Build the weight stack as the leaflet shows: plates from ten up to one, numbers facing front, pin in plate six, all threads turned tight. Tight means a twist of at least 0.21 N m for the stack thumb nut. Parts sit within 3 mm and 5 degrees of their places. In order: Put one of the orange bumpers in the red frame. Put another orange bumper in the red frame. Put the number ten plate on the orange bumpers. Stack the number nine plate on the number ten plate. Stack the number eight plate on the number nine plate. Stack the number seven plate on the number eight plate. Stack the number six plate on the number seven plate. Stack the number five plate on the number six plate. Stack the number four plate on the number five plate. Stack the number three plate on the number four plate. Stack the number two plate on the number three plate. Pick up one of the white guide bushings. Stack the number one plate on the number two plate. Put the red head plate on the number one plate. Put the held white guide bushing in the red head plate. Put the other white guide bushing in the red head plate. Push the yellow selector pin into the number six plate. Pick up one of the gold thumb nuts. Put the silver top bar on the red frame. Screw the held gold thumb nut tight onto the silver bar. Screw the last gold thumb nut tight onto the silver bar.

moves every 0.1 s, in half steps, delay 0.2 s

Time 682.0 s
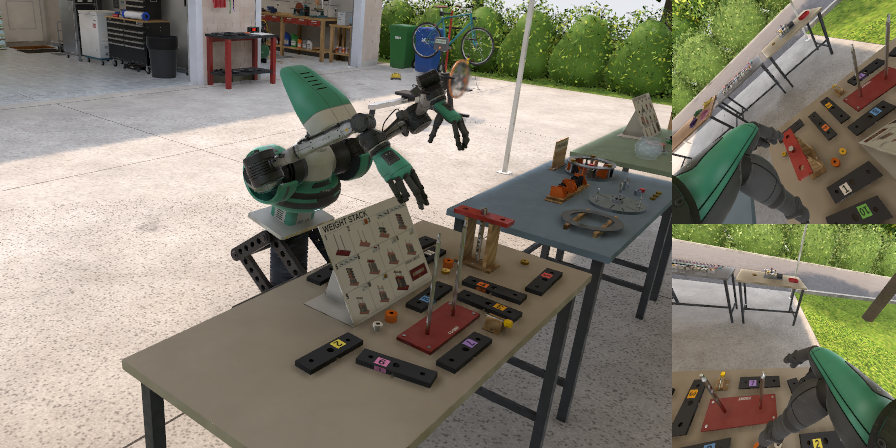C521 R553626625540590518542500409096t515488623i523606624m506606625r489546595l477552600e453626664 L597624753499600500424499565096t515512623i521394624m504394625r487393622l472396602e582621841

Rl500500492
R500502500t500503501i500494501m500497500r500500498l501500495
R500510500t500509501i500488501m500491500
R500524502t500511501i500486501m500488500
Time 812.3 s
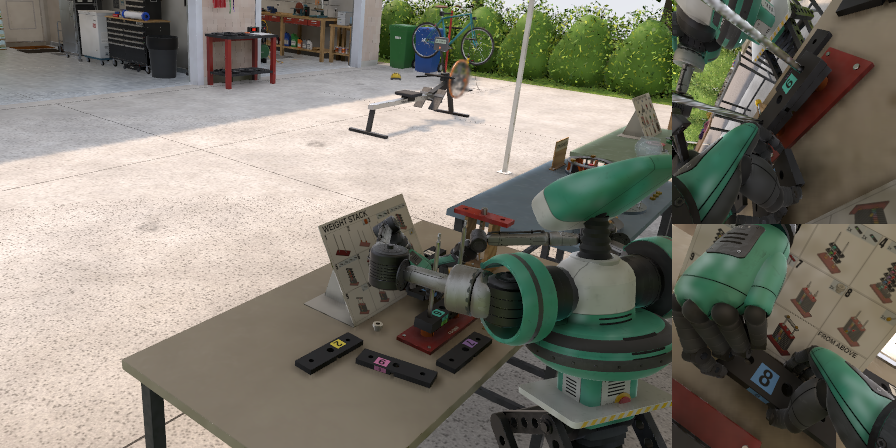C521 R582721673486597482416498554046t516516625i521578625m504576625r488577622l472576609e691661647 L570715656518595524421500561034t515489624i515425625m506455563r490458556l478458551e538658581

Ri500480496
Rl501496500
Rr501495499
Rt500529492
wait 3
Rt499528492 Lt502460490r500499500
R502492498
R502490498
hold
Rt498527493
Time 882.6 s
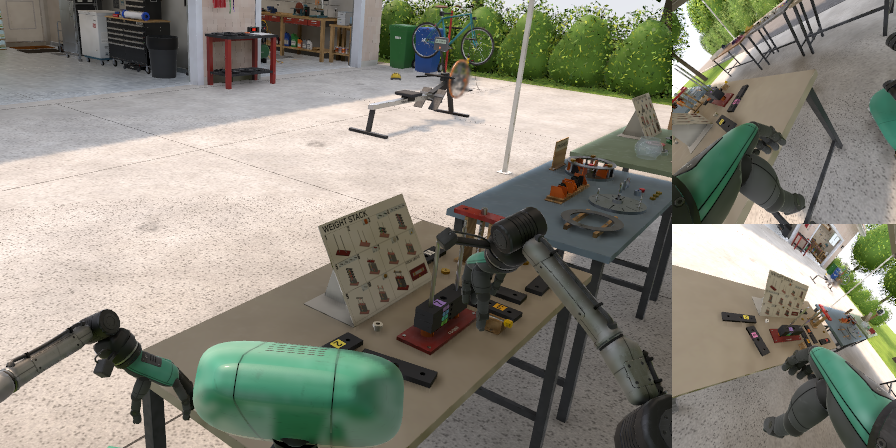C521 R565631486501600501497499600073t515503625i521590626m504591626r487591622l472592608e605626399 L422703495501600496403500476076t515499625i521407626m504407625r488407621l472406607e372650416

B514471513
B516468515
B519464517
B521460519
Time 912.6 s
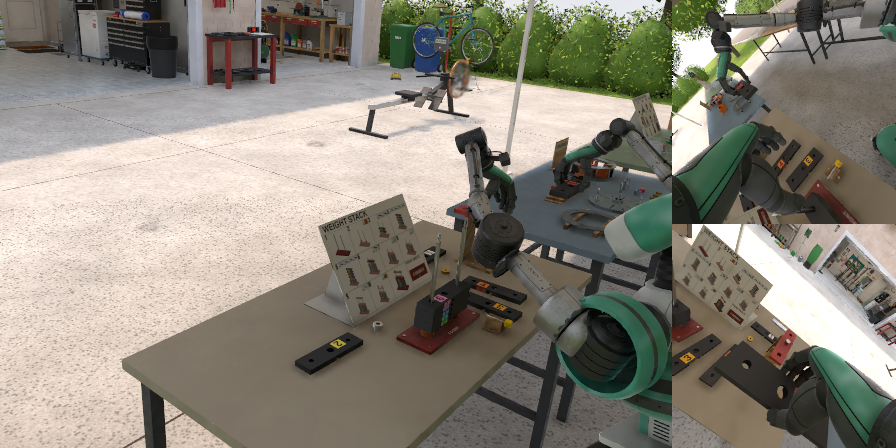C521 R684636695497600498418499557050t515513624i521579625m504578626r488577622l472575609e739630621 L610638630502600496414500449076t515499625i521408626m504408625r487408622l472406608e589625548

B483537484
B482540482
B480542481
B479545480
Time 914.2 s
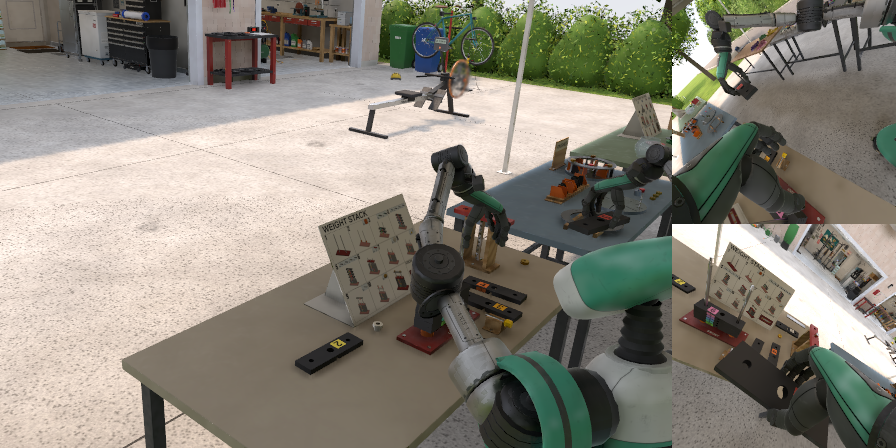C521 R676636620497600499434499575050t515513624i521579625m504578626r488577622l472575609e712630537 L588638576501600496404500472076t515499625i521408626m504408625r487408622l472406608e550625502

B471563471
B471564472
B471565471
B470564471
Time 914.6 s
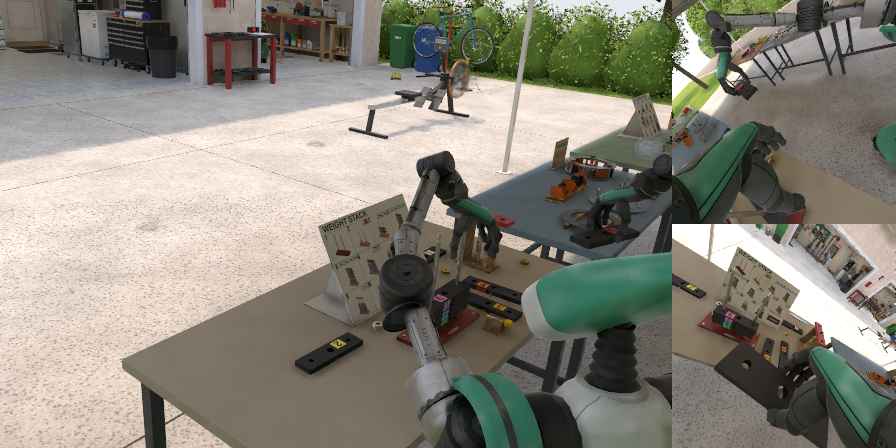C521 R669636597497600499441499580050t515513624i521579625m504578626r488577622l472575609e699630511 L579638559501600496402500479076t515499625i521408626m504408625r487408622l472406608e534625489

B471564471
B471563472
B471563472
B471562472
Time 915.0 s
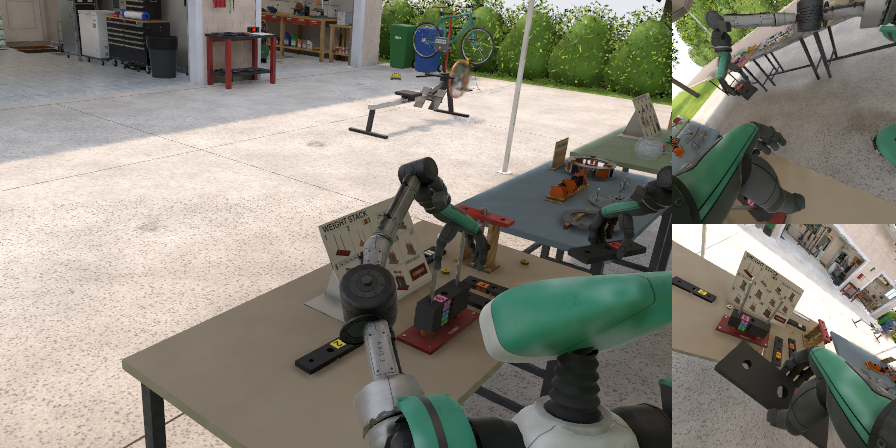C521 R661636574497600499447499585050t515513624i521579625m504578626r487577622l472575609e683630486 L567638544500600496401500487076t515499625i521408626m504408625r487408622l472406608e517625477

B472562473
B473560473
B473559474
B474557474
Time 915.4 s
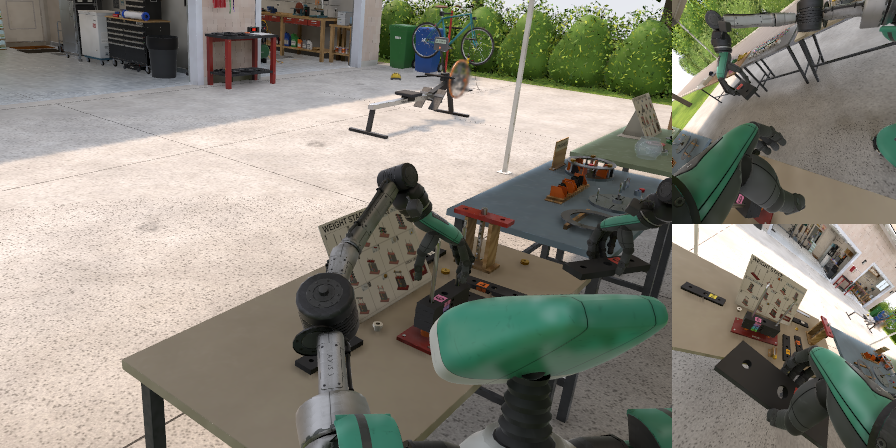C521 R651636552497600499454499589050t515513624i521579625m504578626r487577622l472575609e666630462 L555638529500600496400500495076t515499625i521408626m504408625r487408622l472406608e500625467

B474556475
B475554476
B476552477
B477550477
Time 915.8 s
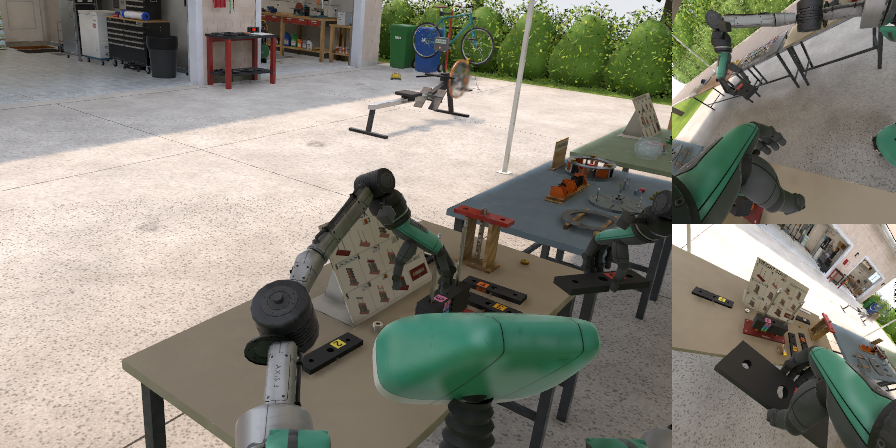C521 R639636531497600500462499592050t515513624i521579625m504578626r487577622l472575609e644630437 L542638516500600496400500503076t515499625i521408626m504408625r487408622l472406608e480625457

B478548478
B479545480
B480543481
B481540482
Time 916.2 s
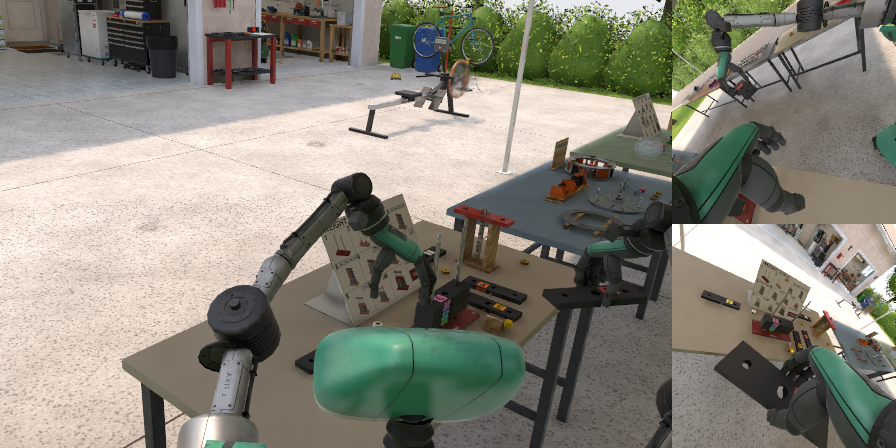C521 R630636517497600500467499594050t515513624i521579625m504578626r487577622l472575609e632630425 L532638507500600496400500509076t515499625i521408626m504408625r487408622l472406608e469625453

B482538483
B484535484
B485533485
B486529487
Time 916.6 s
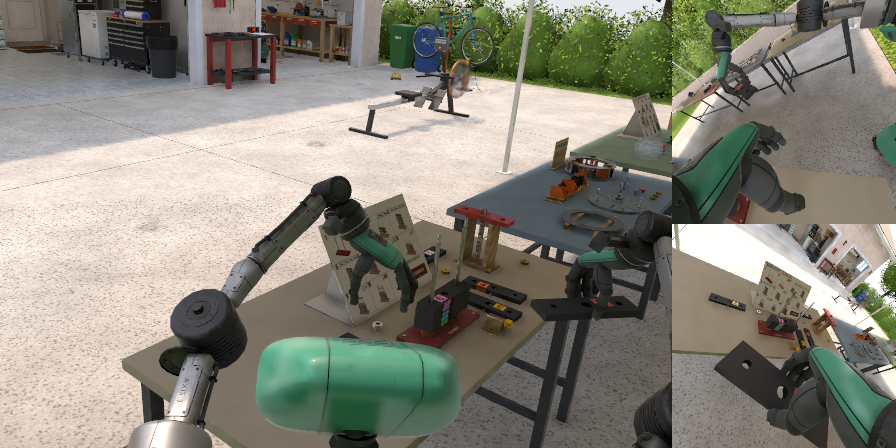C521 R621636505497600500471499596050t515513624i521579625m504578626r487577622l472575609e618630413 L523638500499600496401500514076t515499625i521408626m504408625r487408622l472406608e456625449

B487526488
B489523490
B491520491
B492517493
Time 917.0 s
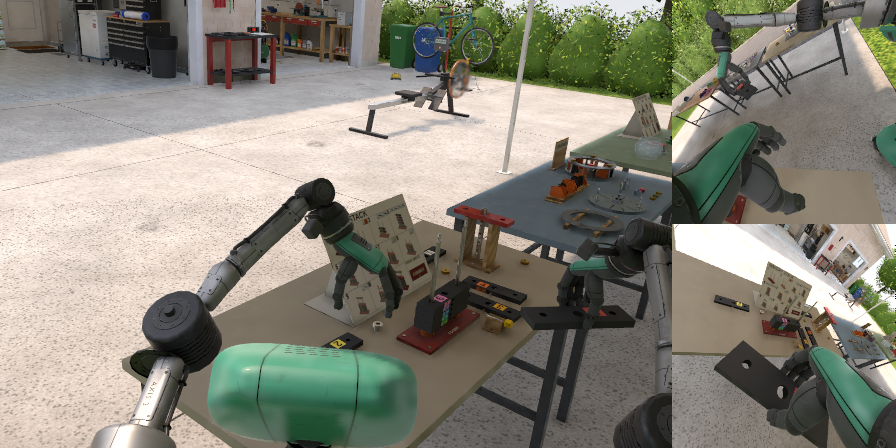C521 R614636496497600500475499597050t515513624i521579625m504578626r487577622l472575609e607630404 L516638495499600496402500518076t515499625i521408626m504408625r487408622l472406608e447625446

B493513494
B495510495
B497507496
hold
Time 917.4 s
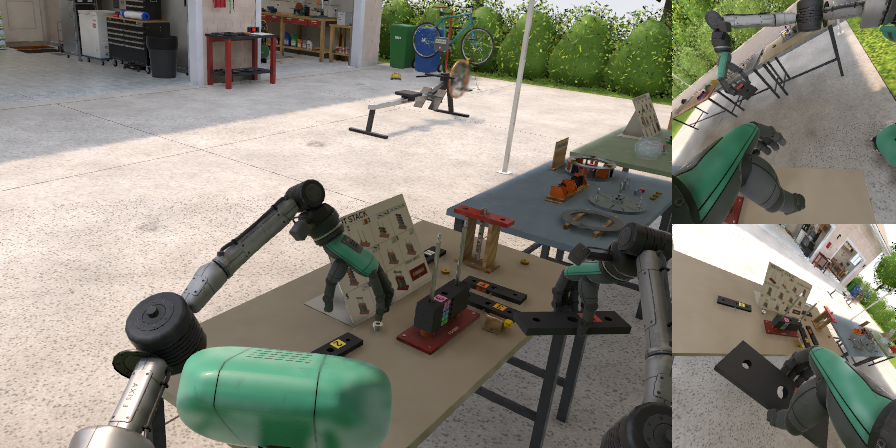C521 R609636491497600500477499597050t515513624i521579625m504578626r487577622l472575609e601630399 L511638492499600496402500520076t515499625i521408626m504408625r487408622l472406608e441625445

B499502499
B500503499
B500507496
B500511493
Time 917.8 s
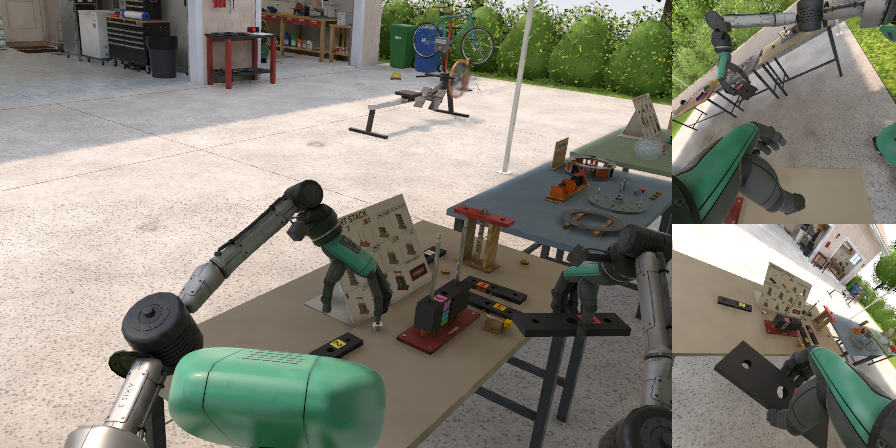C521 R609636490497600500478499597050t515513624i521579625m504578626r487577622l472575609e599630397 L511638492499600496402500520076t515499625i521408626m504408625r487408622l472406608e440625445

B500516491
B500519489
B501523487
B501526484
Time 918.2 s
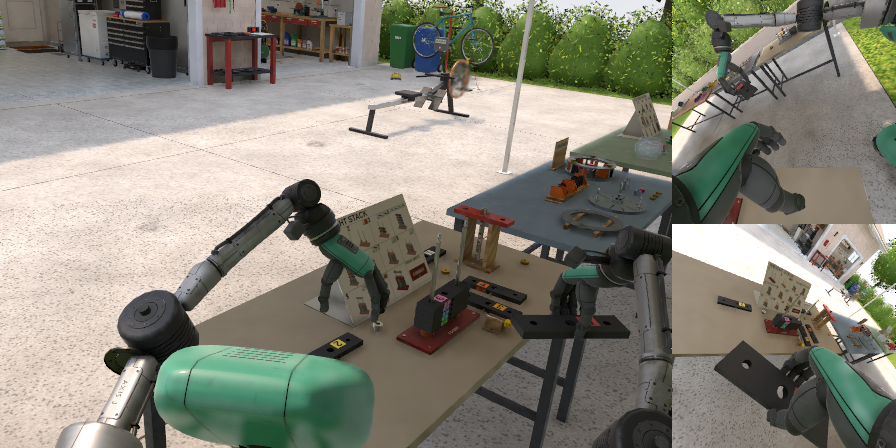C521 R607636488497600500479499598050t515513624i521579625m504578626r487577622l472575609e596630396 L509638492499600496402500522076t515499625i521408626m504408625r487408622l472406608e437625446

B501530482
B501533480
B501536478
B501539476
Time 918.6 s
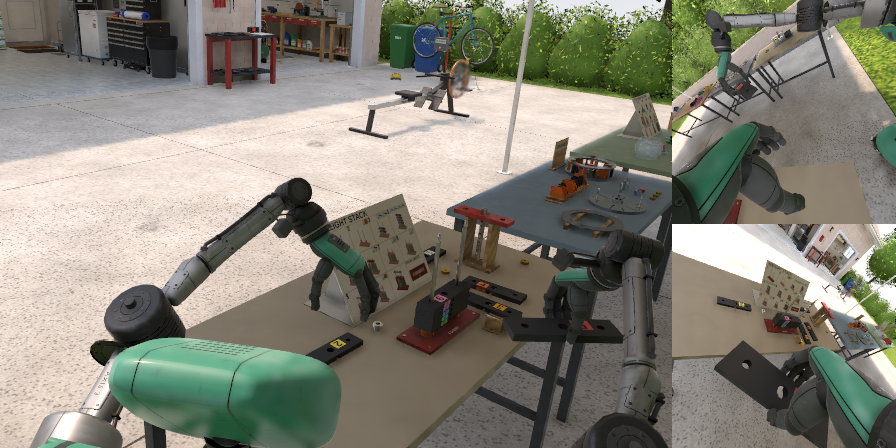C521 R603636485497600500484499599050t515513624i521579625m504578626r487577622l472575609e587630393 L505638493499600496404500527076t515499625i521408626m504408625r487408622l472406608e431625450

B501543474
B502547472
B502550470
B502552469
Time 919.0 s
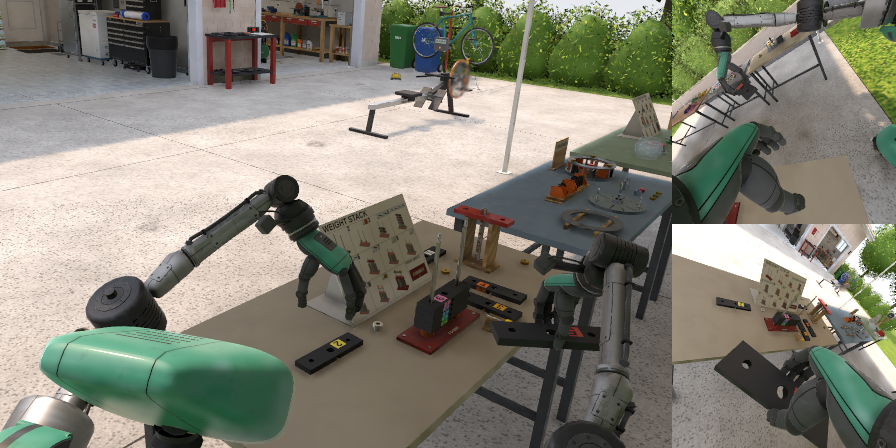C521 R595636479497600501491499600050t515513624i521579625m504578626r487577622l472575609e574630389 L499638494498600496406500533076t515499625i521408626m504408625r487408622l472406608e423625456

B502555467
B503558465
B503561463
B503563462
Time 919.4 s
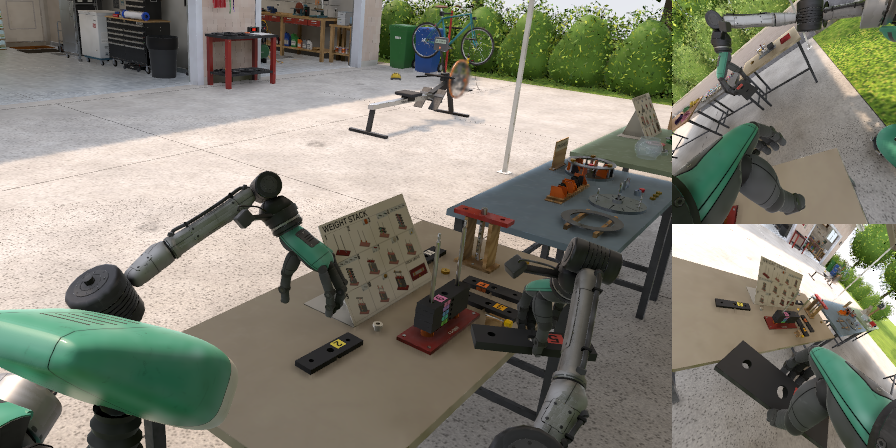C521 R584636472497600501501499600050t515513624i521579625m504578626r487577622l472575609e552630385 L489638497498600497410500543076t515499625i521408626m504408625r487408622l472406608e408625469

B503566461
B503568460
B503570458
B504572457
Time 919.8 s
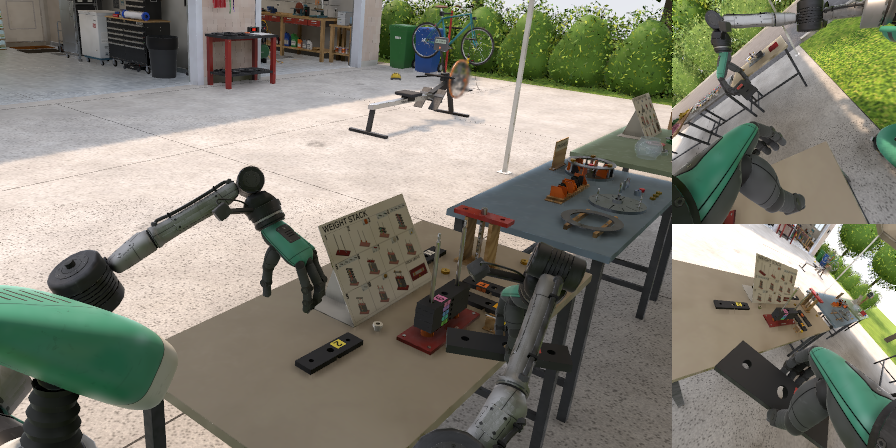C521 R572636467497600501511499599050t515513624i521579625m504578626r487577622l472575609e535630383 L480638501498600497414500551076t515499625i521408626m504408625r487408622l472406608e399625478

B504574456
B504575455
B504576454
B504578453
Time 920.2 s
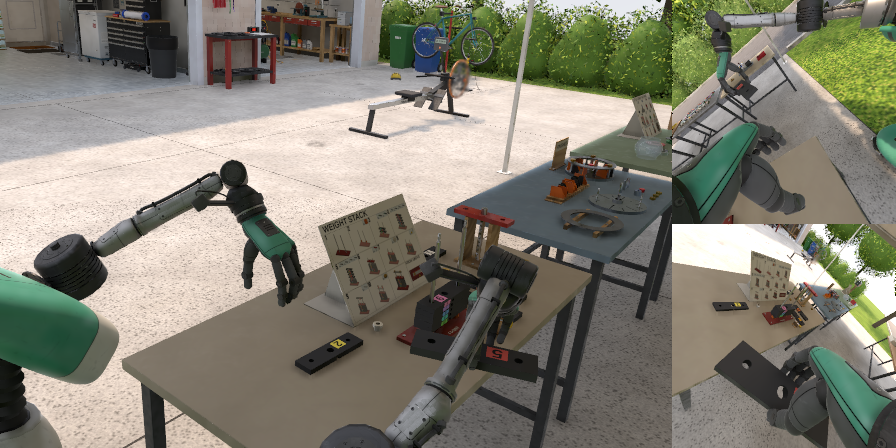C521 R555636462497600502525499597050t515513624i521579625m504578626r487577622l472575609e504630384 L469638508497600497422500563076t515499625i521408626m504408625r487408622l472406608e384625499

B504579452
B504580452
Rt501539489r501494499 B505580452
B505581451
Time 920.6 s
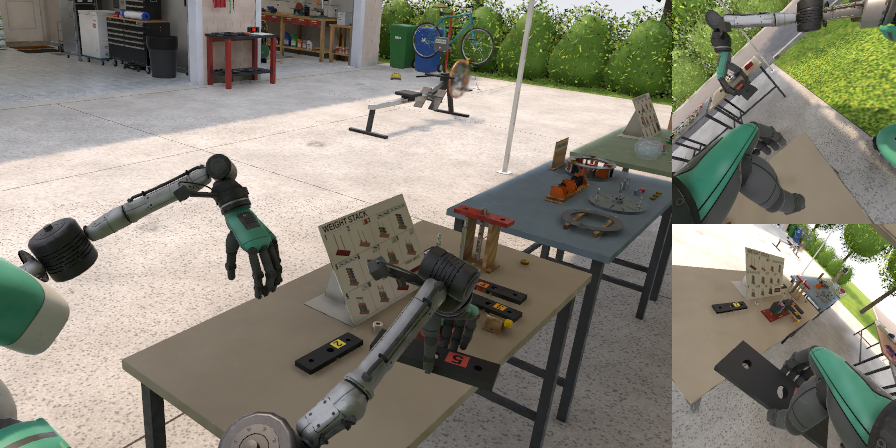C521 R538636459497600502537499593050t515513624i521579625m504578626r487577622l472575609e476630389 L458638516497600498431500573076t515499625i521408626m504408625r487408622l472406608e373625518

B505582451
B504582451
B504582451
B504581450
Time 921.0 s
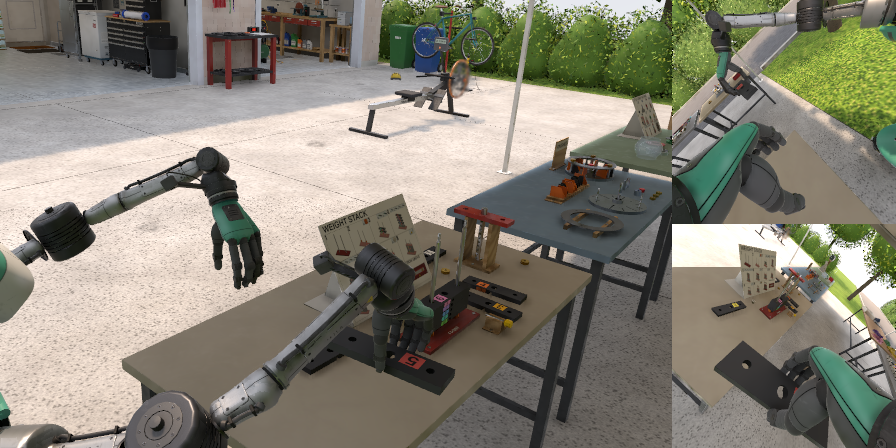C521 R523636458498600502548499588050t515513624i521579625m504578626r488577622l472575609e456630395 L451638525497600498440500580076t515499625i521408626m504408625r487408622l472406608e367625535

B505581451
B505581451
B505581452
B504580452
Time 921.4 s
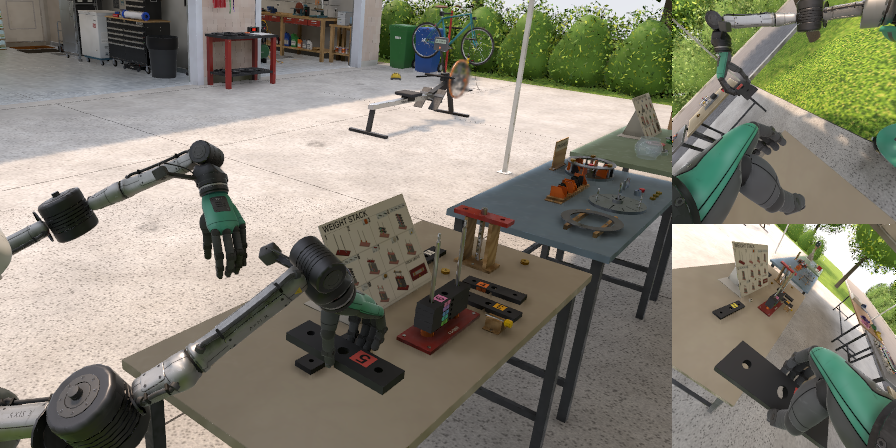C521 R504636459498600503560499580050t515513624i521579625m504578626r488577622l472575609e430630406 L442638535497600498452500588076t515499625i521408626m504408625r487408622l472406608e361625557

B504578453
B504577454
B504576455
B504575455
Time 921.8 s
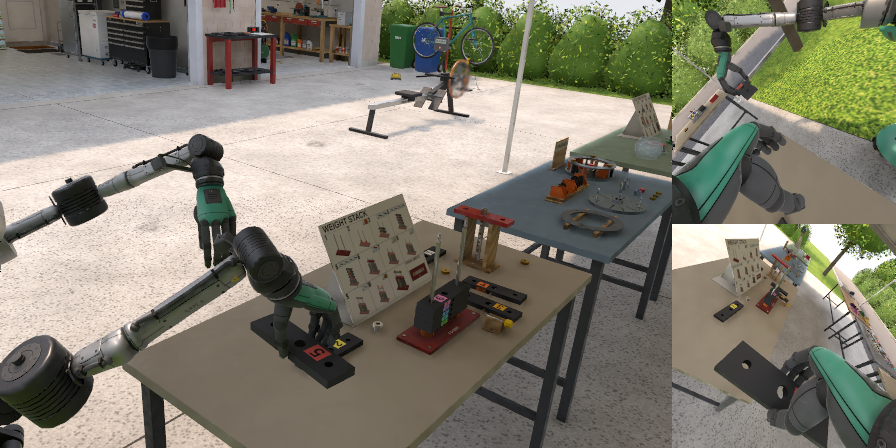C521 R485636464499600503571499570050t515513624i521579625m504578626r488577622l472575609e401630424 L435638549496600499466500594076t515499625i521408626m504408625r487408622l472406608e358625585

B504573456
B504571457
B503569459
B503566460
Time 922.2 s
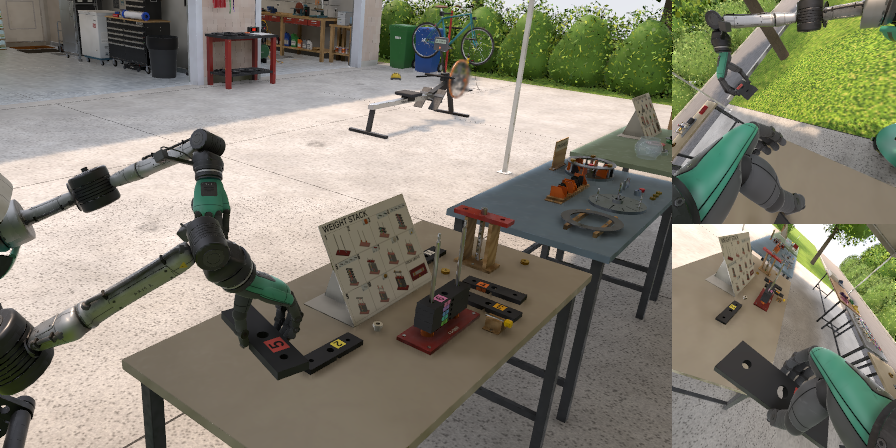C521 R472636469499600503579499562050t515513624i521579625m504578626r488577622l472575609e386630437 L432638559496600499477500597076t515499625i521408626m504408625r487408622l472406608e359625601

B503564461
B503562462
B502560464
B502557466
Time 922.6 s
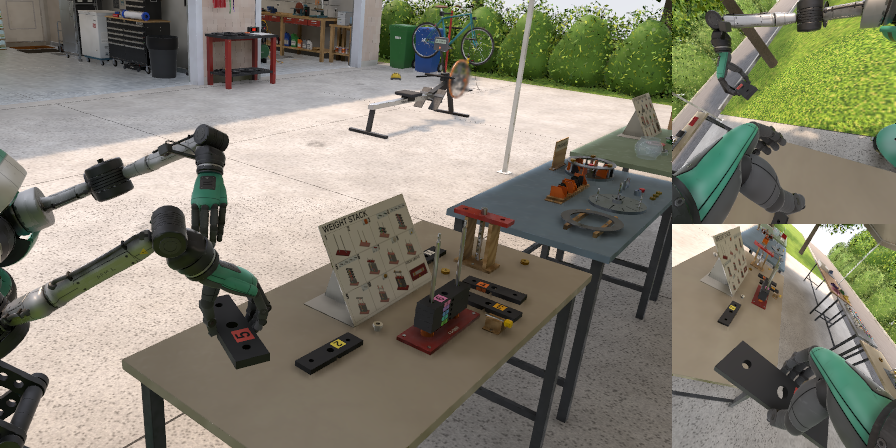C521 R459636476499600503585499552050t515513624i521579625m504578626r488577622l472575609e370630454 L429638569496600500488500599076t515499625i521408626m504408625r487408622l472406608e361625619

B502554468
B502551469
B502548471
B502545473
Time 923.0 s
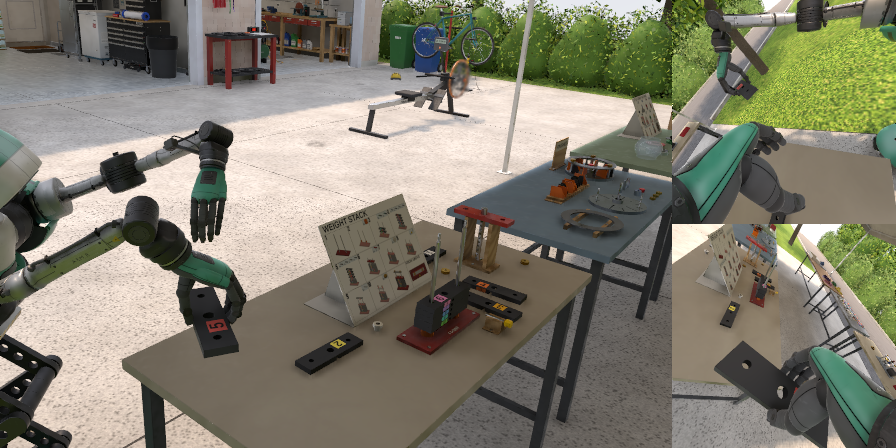C521 R448636483500600503590499544050t515513624i521579625m504578626r488577622l472575609e357630469 L428638579496600500497500600076t515499625i521408626m504408625r487408622l472406608e365625635

B501542475
B501539477
B501535479
B501531481
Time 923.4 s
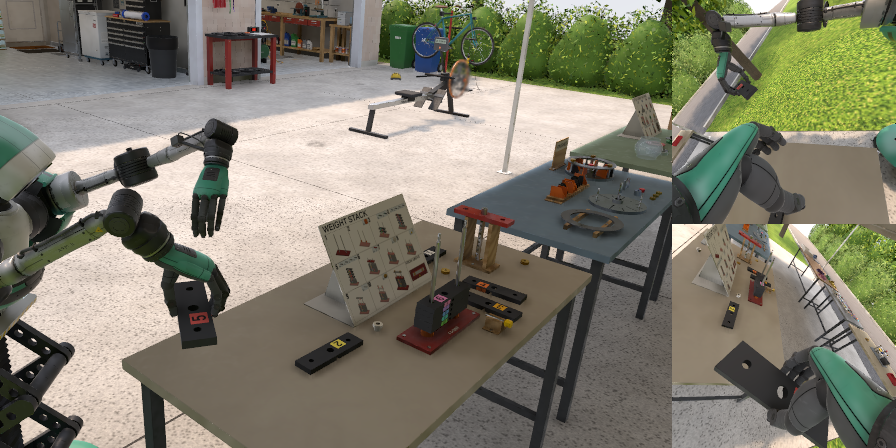C521 R440636489500600503593499536050t515513624i521579625m504578626r488577622l472575609e347630486 L428638587496600500506500600076t515499625i521408626m504408625r487408622l472406608e371625650

B501528483
B501525485
B500521488
B500517490
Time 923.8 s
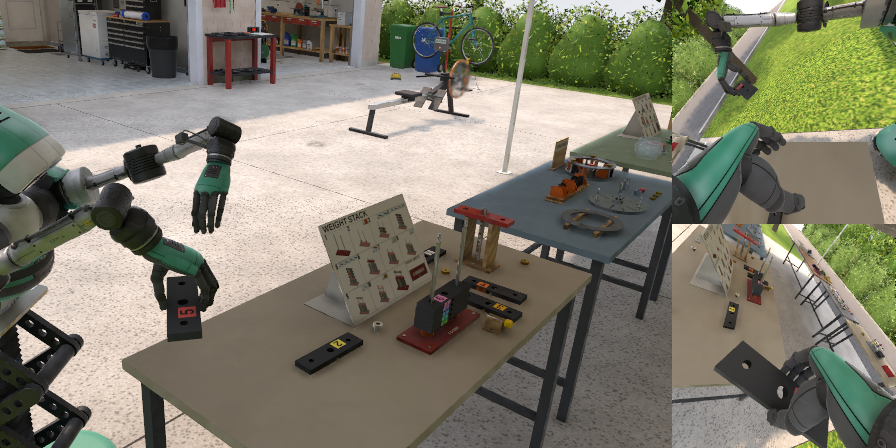C521 R436636493500600503595499532050t515513624i521579625m504578626r488577622l472575609e343630493 L428638591496600500510500599076t515499625i521408626m504408625r487408622l472406608e373625656

B500513492
B500509494
B500505497
hold
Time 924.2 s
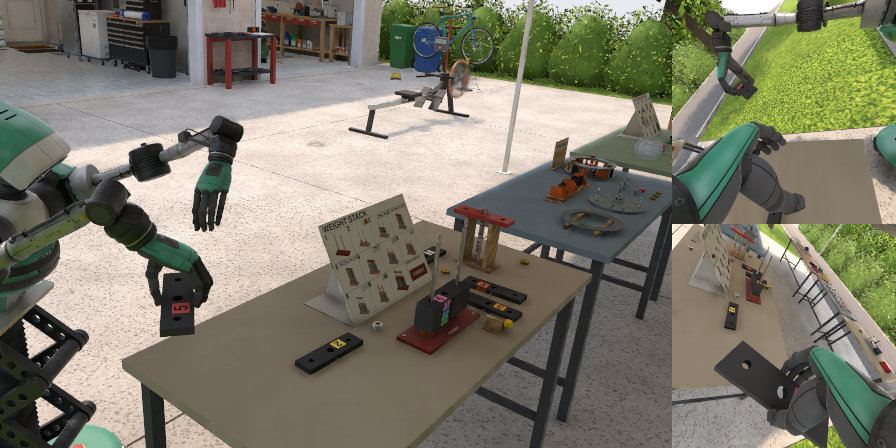C521 R433636496500600503596499529050t515513624i521579625m504578626r488577622l472575609e340630499 L428638594496600500513500599076t515499625i521408626m504408625r487408622l472406608e376625661

hold
hold
hold
hold
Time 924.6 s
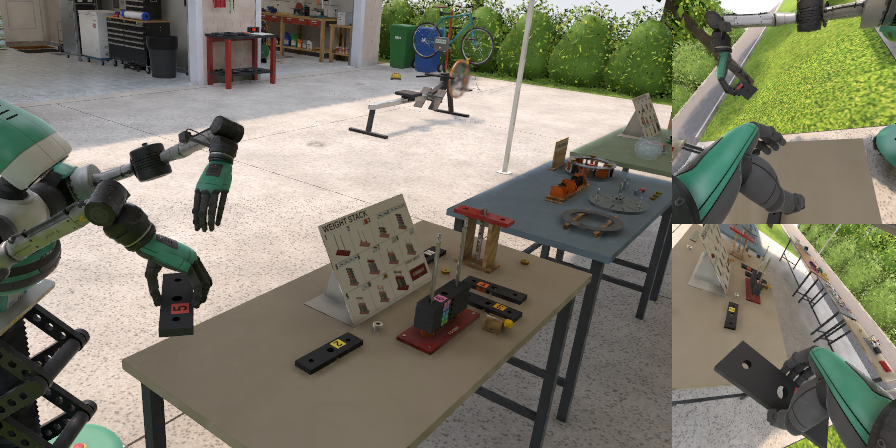C521 R433636496500600503596499529050t515513624i521579625m504578626r488577622l472575609e340630499 L428638594496600501513500599076t515499625i521408626m504408625r487408622l472406608e376625661

hold
B501501500
B503503500
B506506499
B509510499
B511513499
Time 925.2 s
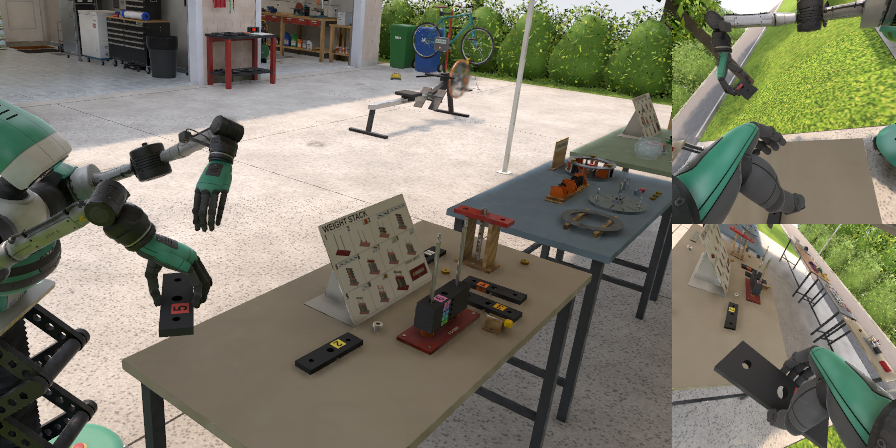C521 R433636496500600503596499529050t515513624i521579625m504578626r488577622l472575609e341630500 L428638594496600501513500599076t515499625i521408626m504408625r487408622l472406608e377625662

B514516499
B517519499
B520522498
Rt502539489i499479496m501487496 B522524498
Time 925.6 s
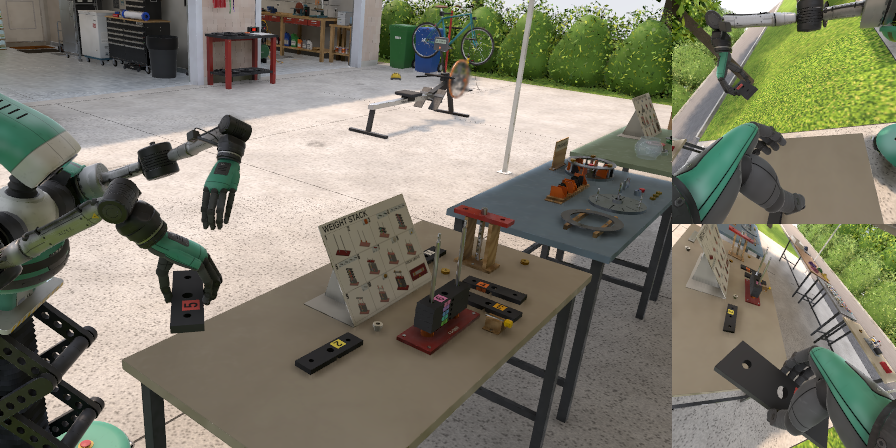C521 R438636500500600503596499529050t515513624i521579625m504578626r488577622l472575609e345630504 L433638598496600501513500599076t515499625i521408626m504408625r487408622l472406608e381625666

B524527498
B526529498
R498490504 B529532497
B531534497
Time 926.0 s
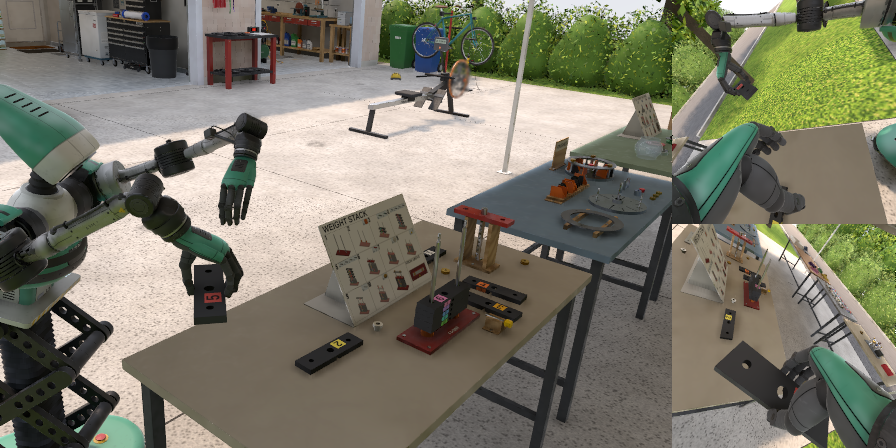C521 R448636509500600503596499528050t515513624i521579625m505578626r488577622l472575609e356630515 L444638607496600501514500599076t515499625i521408626m504408625r487408622l472406608e394625677

B533536497
B534538497
B536540497
B537542497
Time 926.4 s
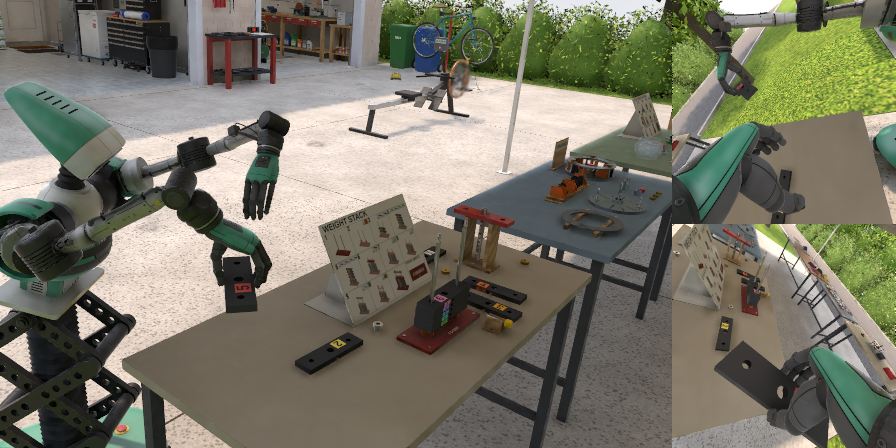C521 R460636519500600503596499528050t515513624i521579625m505578626r488577622l472575609e366630524 L456638617496600501515500599076t515499625i521408626m504408625r487408622l472406608e405625686

B539542496
B540543496
B540544496
B541546497
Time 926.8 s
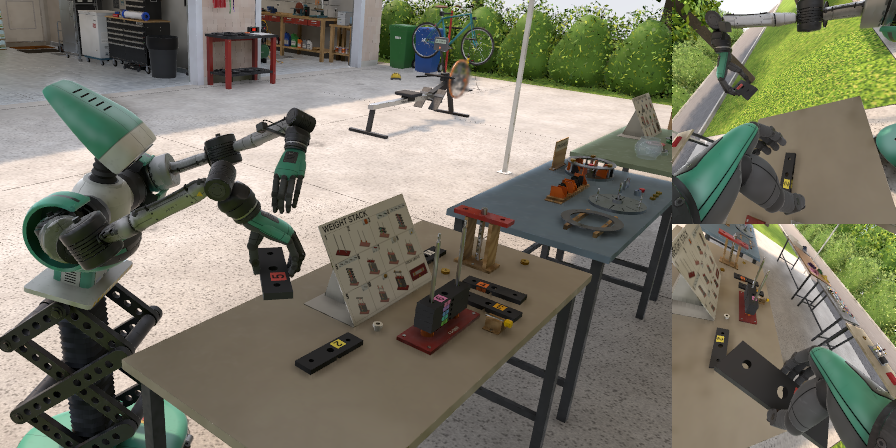C521 R475636533500600503596499527050t515513624i521579625m505578626r488577622l472575609e382630539 L472638631496600501516500599076t515499625i521408626m504408625r487408622l472406608e422625700

B541546496
B542546496
B541546496
B541546497
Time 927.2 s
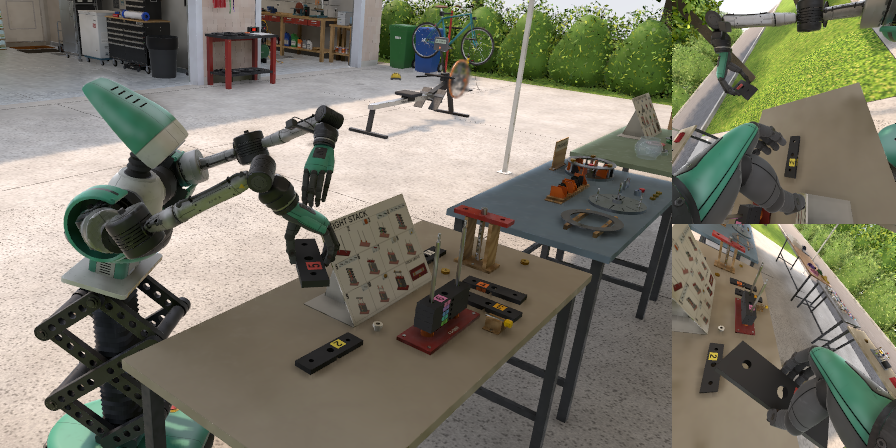C521 R493636547500600503597499526050t515513624i521579625m505578626r488577622l472575609e400630555 L491638645496600501517500599076t515499625i521408626m504408625r487408622l472406608e441625715

B541545497
B541544497
B540544496
B538543496
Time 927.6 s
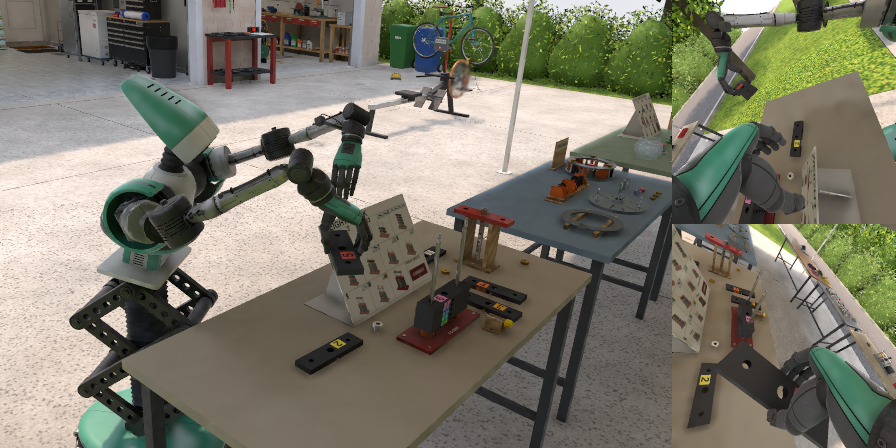C521 R513636564500600503597499525050t515513624i521579625m505578626r488577622l472575609e422630574 L512638662496600501518500598076t515499625i521408626m504408625r487408622l472406608e466625734

B537541496
B536539497
B535538497
B533537497
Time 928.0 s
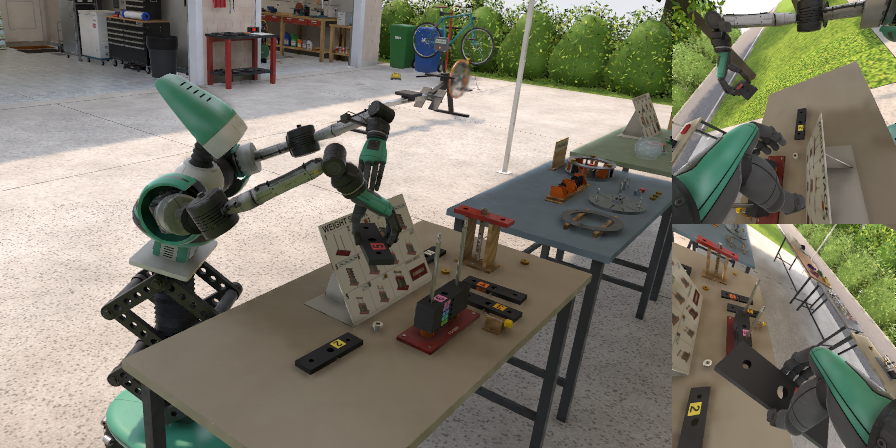C521 R529636578500600503597499524050t515513624i521579625m505578626r488577622l472575609e438630588 L530638676496600501519500598076t515499625i521408626m504408625r487408622l472406608e484625748

B531535497
B529532498
B527529498
B524527498
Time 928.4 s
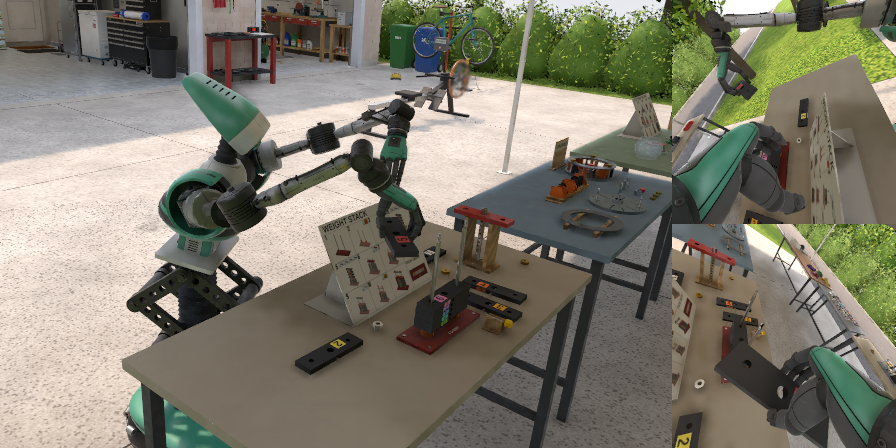C521 R542636588500600503597499523050t515513624i521579625m505578626r488577622l472575609e449630597 L543638686496600501520500598076t515499625i521408626m504408625r487408622l472406608e496625757

B522525498
B520522498
B517519498
B514516499
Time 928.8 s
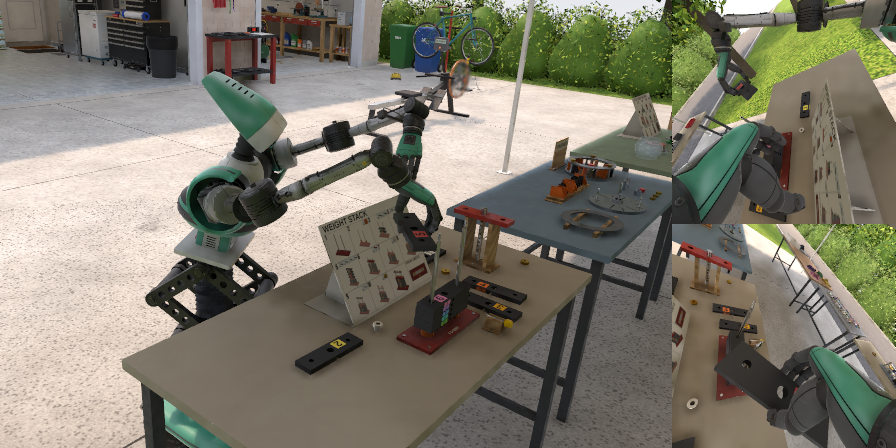C521 R553636596500600503597499522050t515513624i521579625m505578626r488577622l472575609e460630607 L555638694496600501520500598076t515499625i521408626m504408625r487408622l472406608e508625766

B511513499
B509509499
B506506499
Rt503539489r500495499 B503504500
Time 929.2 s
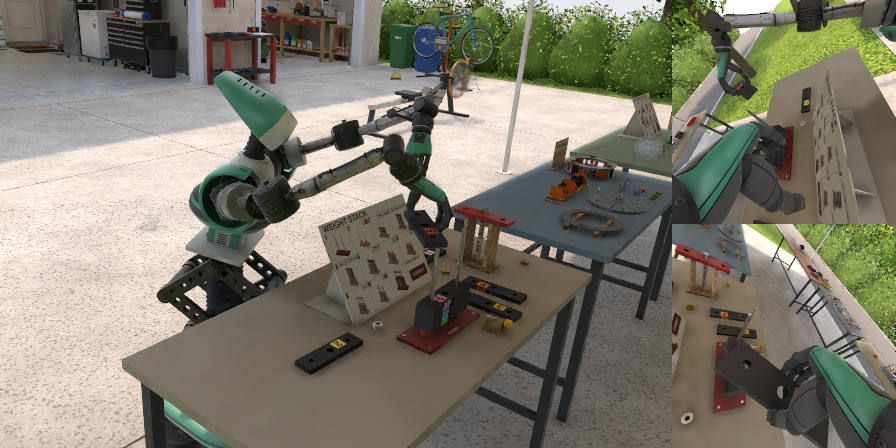C521 R560636602500600503598499522050t515513624i521579625m505578626r488577622l472575609e468630613 L563638700496600501521500598076t515499625i521408626m504408625r487408622l472406608e516625772

hold
hold
hold
hold
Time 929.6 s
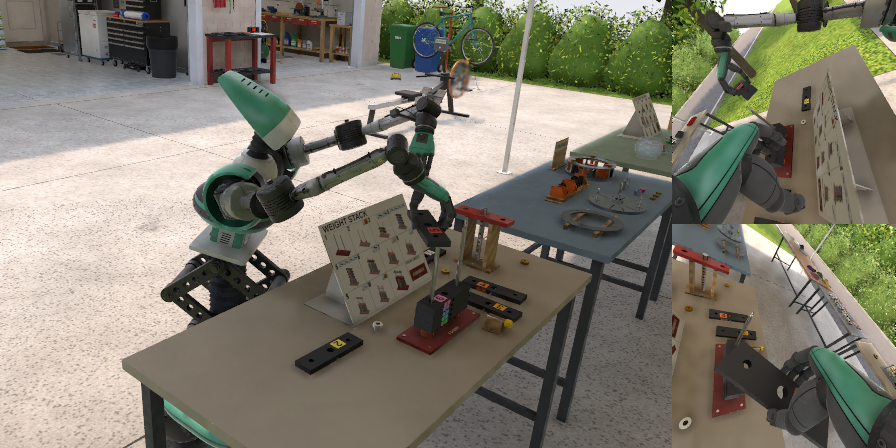C521 R562636603500600503598499522050t515513624i521579625m505578626r488577622l472575609e469630614 L564638701496600501521500598076t515499625i521408626m504408625r487408622l472406608e517625773

hold
hold
hold
hold
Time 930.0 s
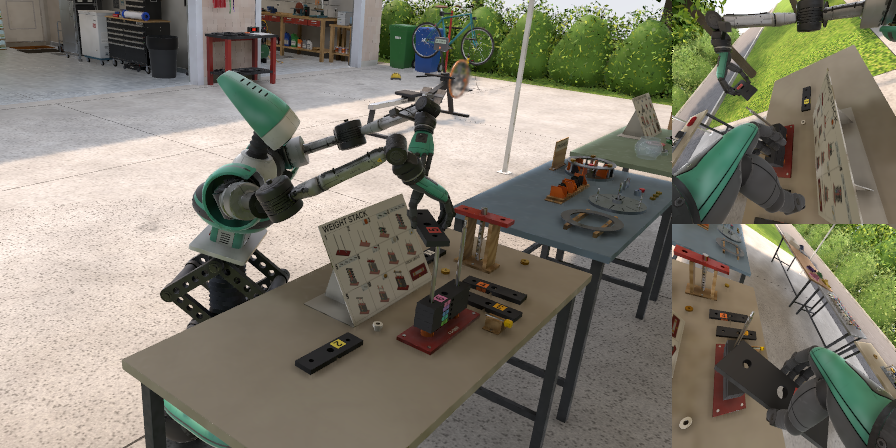C521 R562636603500600503598499522050t516513624i521579625m505578626r488577622l472575609e469630614 L564638701496600501521500598076t515499625i521408626m504408625r487408622l472406608e517625773

R502488506500506500500 L492498503
R509486511500514500500 L490498505
R519484519500526500500
R526482524498536498500
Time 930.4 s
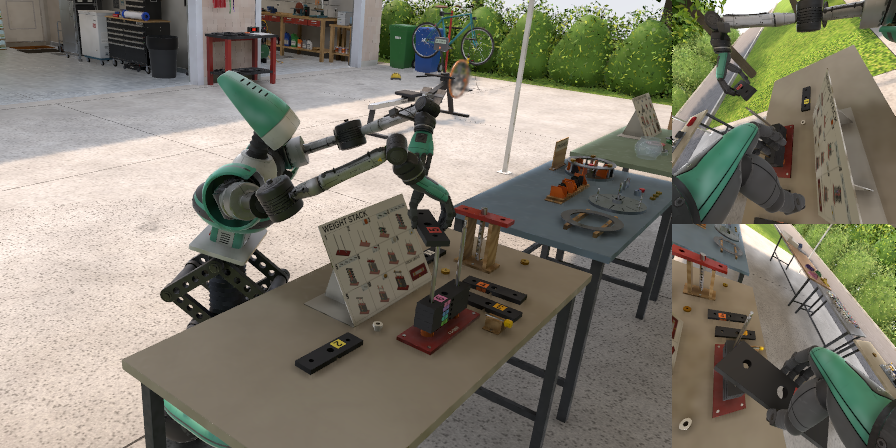C521 R562636603500600503598499519050t516513624i521579625m505578626r488577622l472575609e469630614 L563638701496600501521500598076t515499625i521408626m504408625r487408622l472406608e517625773

R536480531498546498500
R544476533498554500500
R549474538500558500500
R547476537500558500500
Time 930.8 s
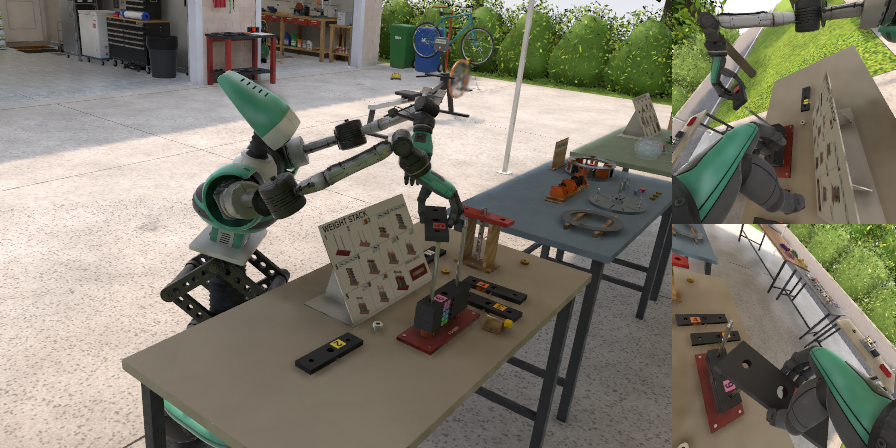C521 R570634608501600503599499487050t516513624i521579625m505578626r488577622l472575609e472627617 L563638701496600501521500598076t515499625i521408626m504408625r487408622l472406608e517625774

R540478533498552498500
R532480526498544498500t501539489 L496496502
R521482518498532498500
R513486513500520500500
